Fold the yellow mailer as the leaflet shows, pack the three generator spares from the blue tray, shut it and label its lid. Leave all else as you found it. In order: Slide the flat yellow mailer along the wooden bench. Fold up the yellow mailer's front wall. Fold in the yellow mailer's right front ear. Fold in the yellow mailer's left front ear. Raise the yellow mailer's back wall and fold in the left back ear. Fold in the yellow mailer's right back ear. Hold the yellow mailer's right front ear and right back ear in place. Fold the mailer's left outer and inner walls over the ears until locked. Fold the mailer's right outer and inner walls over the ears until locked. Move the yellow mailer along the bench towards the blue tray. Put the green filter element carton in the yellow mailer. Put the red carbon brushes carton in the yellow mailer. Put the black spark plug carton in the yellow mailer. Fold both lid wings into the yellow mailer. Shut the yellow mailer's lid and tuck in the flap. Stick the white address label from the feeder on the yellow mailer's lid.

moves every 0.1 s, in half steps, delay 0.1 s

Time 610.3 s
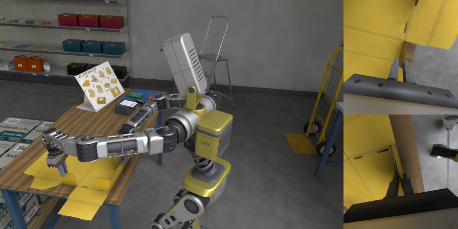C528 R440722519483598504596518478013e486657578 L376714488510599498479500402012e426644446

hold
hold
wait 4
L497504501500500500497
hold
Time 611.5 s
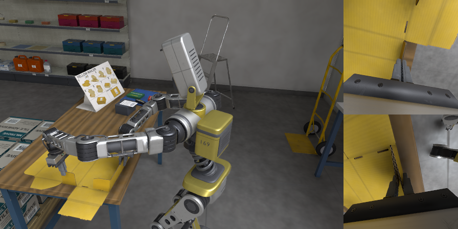C528 R440722519483598504596518478013e486657578 L376714489510599498479500402002e425644446

hold
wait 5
L507498497501502505500
L520488493504502516500
L536482491504500524500
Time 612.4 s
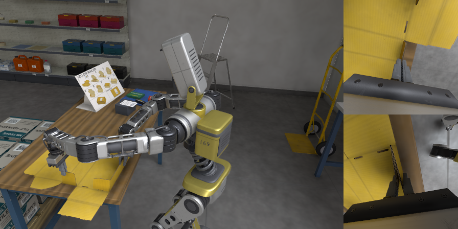C528 R440722519483598504596518478013e486657578 L376713488506600499478500402002e426644445

L544484489504500524500
L548492489506502522500
L551498489505502519500
L556504492503502514500
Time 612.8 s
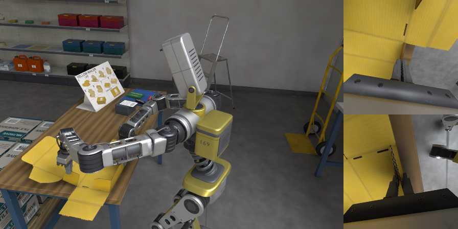C528 R440722519483599504596517479013e486657578 L384710486484599503479500402003e433642429

L559510491502502504500
L560518489501502498496
L558528488500504493500
L560538489
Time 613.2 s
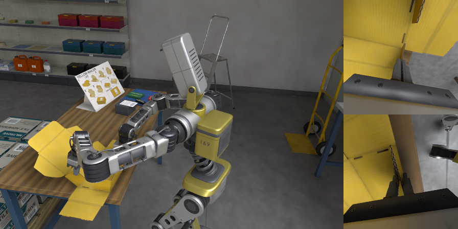C528 R440722519483599503596517479013e486657578 L392709484473596505480500402002e440643420

L570550488497504482508
L570562488
L550564490499504483508
R496522500501502498500 L531554495
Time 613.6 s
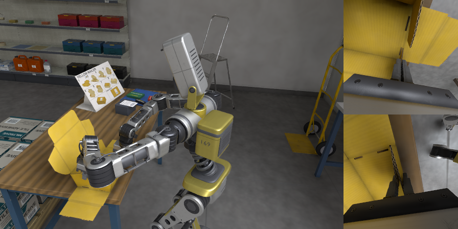C528 R440722519482598503596518479013e486657578 L404715482477597505480500402003e444645415

L510534499
L502520501
hold
hold
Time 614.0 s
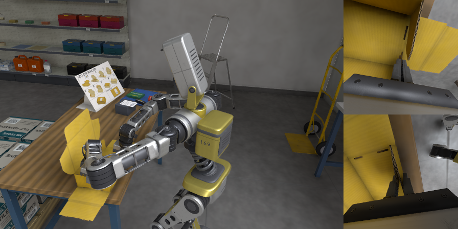C528 R440722519483598503596518479013e486657578 L407719482478597505479500402003e445646414

R497518501501502498540 L498522499499502502490
R497512501500502500540 L498528499502500508500
R498504499500500500540 L501532498503500511500
R502488508500500500523 L504532498502500508500
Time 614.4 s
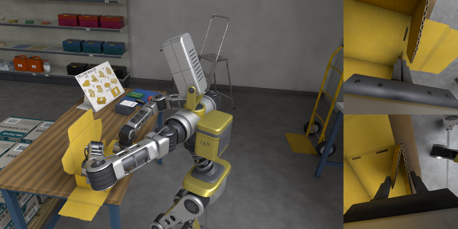C528 R440724519483598503596518479056e486658578 L407720482471595506479500402002e445646414

R501488549500502500500
R497492594497508501500
R500496621492520502500
R503498632486534503500e557498611
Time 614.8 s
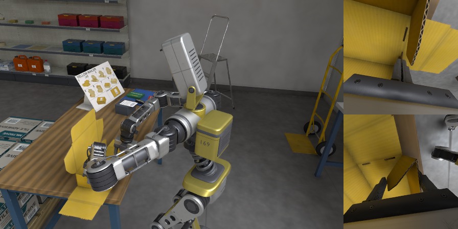C528 R439720529479598500595520477078e488657587 L408720483469595508477500403002e446647413

R501502631479546504500e564504604
R482498601470550508460
R468504581467554508460
R455504567466554510460
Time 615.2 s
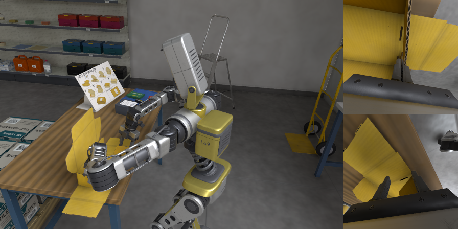C528 R438720552474596492584519448057e501658608 L408720483469595509476502403002e446647413

R443506557465552507464
R431506552463552503500
R425506551463552503500
R417506548463550503500
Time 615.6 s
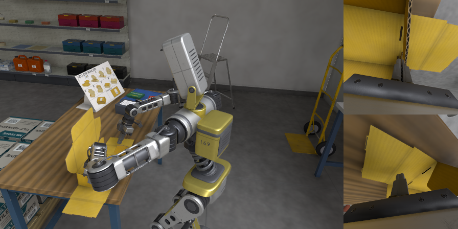C528 R425721566463590478552501415000e508664613 L408720483469595509476502403002e446647413

R404506536467542504500e470516464
R393506520475534503500e448506439
R399504486482526503500
R420504454490518501500
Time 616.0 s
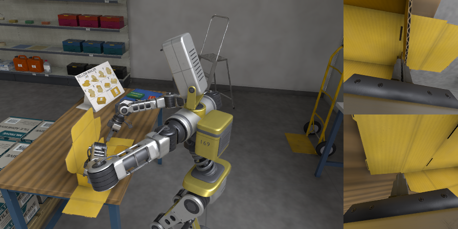C528 R405722573453584471525481405000e502668605 L408720483469595509476502403002e446647413

R478500447500508500500
R535494449507502500500 L498528492
R565492441511500497500
R565490430513502494500e515482530
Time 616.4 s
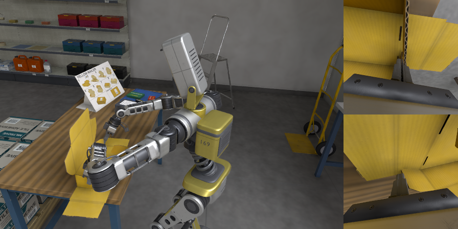C528 R405722566452584476517483403000e498668599 L407720481468595508480502402002e447647412

R558488423514508492500e496476507
R551490426515514490500
R535492423515516490500
R511494420513516489500
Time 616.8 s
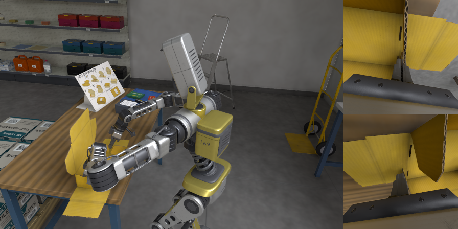C528 R417719551455589489509493401000e498664602 L407720482468595507480500402002e446647413

R479498418508512491500
R452502432505510491500
R436502448504508493500
R429502460503508495500
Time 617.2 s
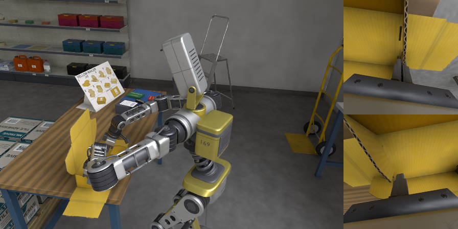C528 R412719535461592499499498400000e489663585 L407720482468595506480500402002e446647413

R444502476
R474502489
R504486500502502504500
R532462505505508510540e505476559
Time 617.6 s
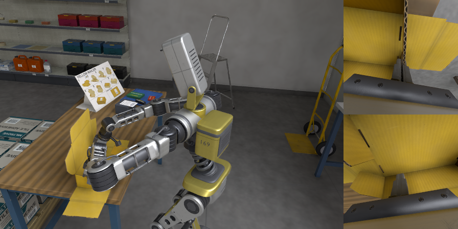C528 R403719531462593501496499400000e485661568 L407720482468595507480500402002e446647413

R549450515508514514540e510474576
R556456527507516516540e517478578
R553472541501514517516e523490579
R549488555499514518500e533496585
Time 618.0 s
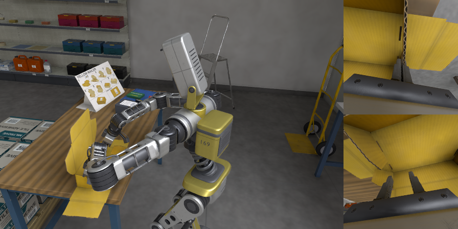C528 R414708535452587509486503401050e487657582 L407720482468595507480500402002e446647413

R534500548497512512500
R514502523
hold
hold
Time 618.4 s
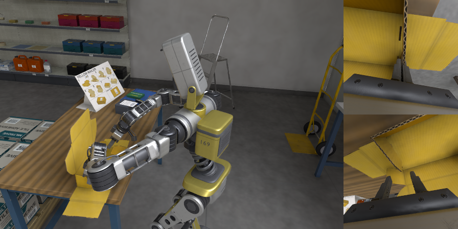C528 R420707542446584511480500402050e492656595 L407720482468595506480500402002e446647413

R496504500
hold
R491502507498496499460
R478496533494478494460 L501526498500504496500
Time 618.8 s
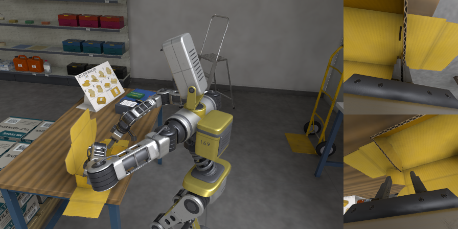C528 R420708542447584511480500402050e492657594 L407720482468595506480500402002e446647413

R462492559491462492460 L501524498500504493500
R453494574488458493500 L498524499
R450500572487460495500 L498522499499504490500
R446510568488464497500
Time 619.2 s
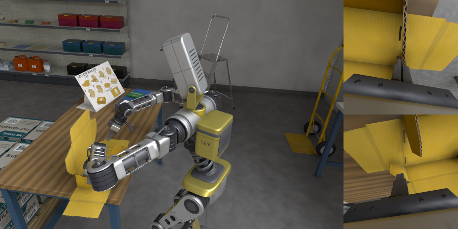C528 R413706555450586492505493400000e496656602 L407720482468595507479500402002e446647413

R441522563488470500500
R440532557490474501500
R447542543490478501500 L500522500
R462562505495486501500
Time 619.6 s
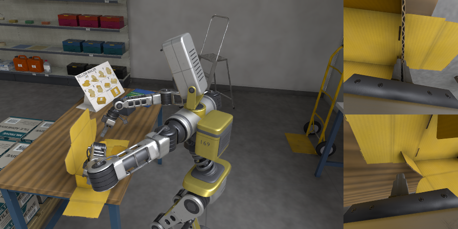C528 R402710566454585475524485404000e496660601 L407720481469595507479500402002e446647413

R481570473
R512546456507500500500e502514497
R536514456511506497500
R544496454509512496500
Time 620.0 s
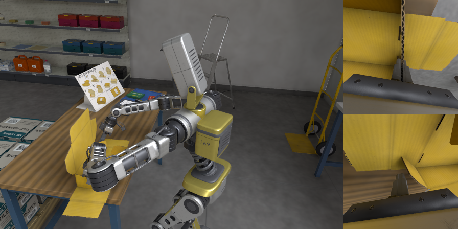C528 R400721562455585473529485406000e494666593 L407720481469595507479500402002e446647413

R541496450507516492500
R538496448507516492500
R531496444506516494500
R511498439503512495500
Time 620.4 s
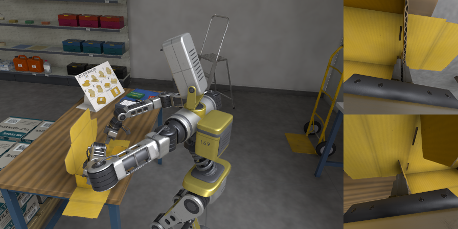C528 R409719552456588483518490402000e495663598 L407720481469595507479500402002e446647413

R487500436502510497500
R466500440499508497500e468492437
R455502447498506499500e467492427
R445502455498506499500
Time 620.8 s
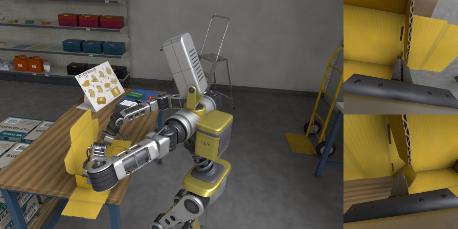C528 R408719541457589487511491401000e490662588 L407720482468595507479500402002e446647413

R447502464498506499500
R466502479
R490498497502502501500
R519476507505506503500
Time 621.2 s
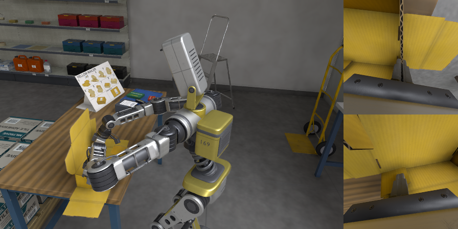C528 R398719533457589488507490401000e486661573 L407720481468595507479500402002e446647413

R538456514509512505540
R547450523510514506540
R548458533511516509540
R545474550509516512532e523474570
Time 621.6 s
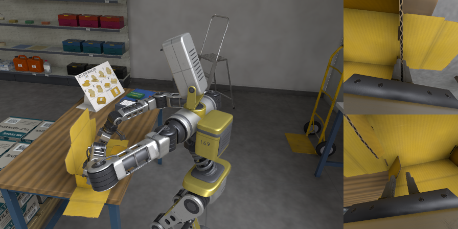C528 R407709536452588497499496400040e487657583 L407720482468595507479500402002e446647413

R538490558506514513500
R521498538503508507500
R506502513
hold
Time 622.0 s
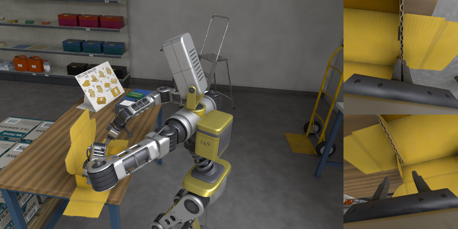C528 R414707545446584504492500400060e492653595 L407720482468595507479500402002e446647413

hold
hold
hold
R496504500
R493504500
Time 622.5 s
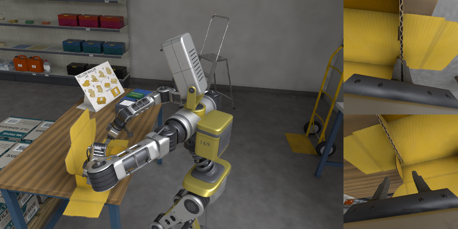C528 R414707545446584504492500400060e492653595 L407720482468595507479500402002e446647413

hold
hold
hold
R507522500502500501490
R516540500501500503500
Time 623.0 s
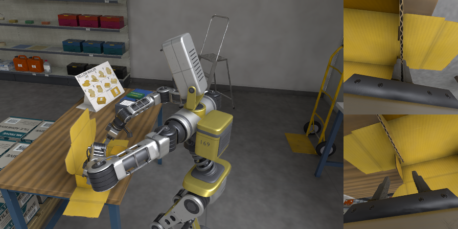C528 R413707545446584504492500400060e492653595 L407720482468595507479500402002e446647413

R521550501
R520548502501500503500
R521548501501500503500
R516546500501498503500
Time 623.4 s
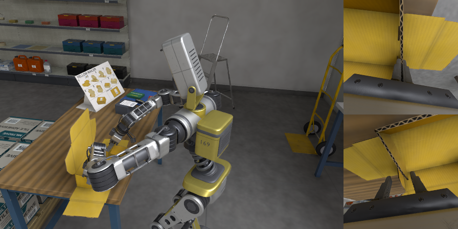C528 R417716545444583505492500400050e494659597 L407720482468595507479500402002e446647413

R499536502e504514500
R479526504500500500500e494506487
R468518502
R468518502500500500464
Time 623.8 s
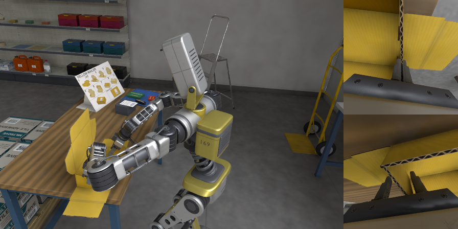C528 R419722546443582505492500400050e494662597 L407720482468595507479500402002e446647413

R467520504500500500500
R469520505 L500520500
R479520499 L496510500500502488500
L493498500498500487500
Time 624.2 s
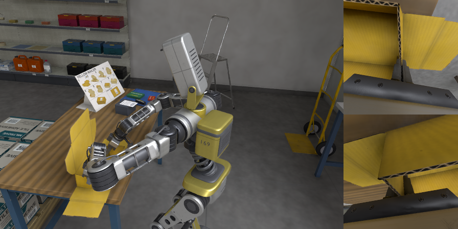C528 R412724546444582504493499400014e493663593 L407720482468595507479500402002e446647413

L492498502499500490500
hold
hold
L497504501
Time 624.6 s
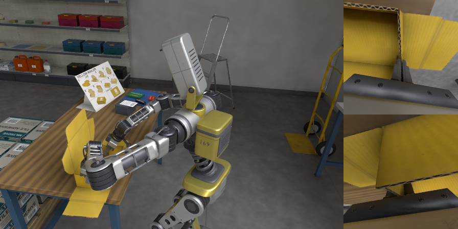C528 R410725546444583504493499400014e492663592 L406719482474596506478501402002e445646414

hold
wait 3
R501510498502500501486
hold
hold
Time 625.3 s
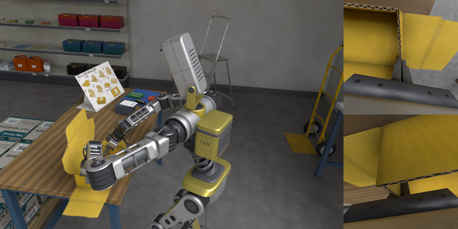C528 R410725546444583504493500400002e492663592 L406719482474596506478500402002e445646414

hold
hold
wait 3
L497504501500500500532
R502514501 L497500501
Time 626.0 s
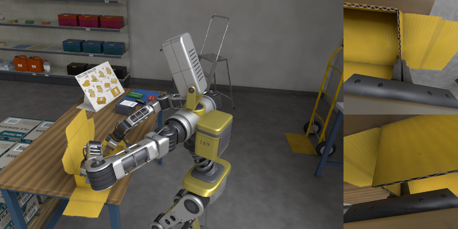C528 R410725546444583504492500400002e492663592 L406719481474596506478500402002e445646414

R502516501 L497498501
R502518501 L497494501
R502520501 L497486501501498498500
L493452508498488487500
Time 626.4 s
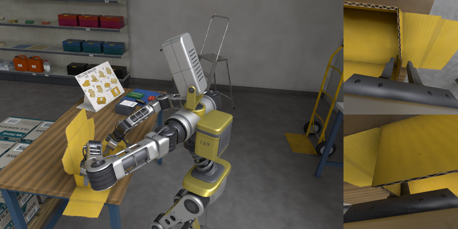C528 R410725546444583504492500400002e492663592 L406718481474596506478501402034e445646414

L490422513496478479500
L493440512496484484500
L498478503498494492500
Re503510499 Le500512500
